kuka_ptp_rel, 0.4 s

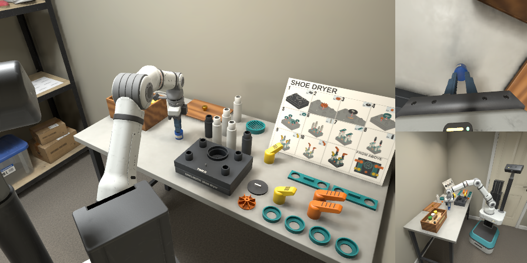R joints 46 35 81 0 64 87, 481 -443 55, 1 -1 -100, 73 -68 1, 18. Torso joints 304. Base. Camera -489 60 752, 71 -44 -55, -55 -83 -4

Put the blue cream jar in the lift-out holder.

GRIP(46.9)
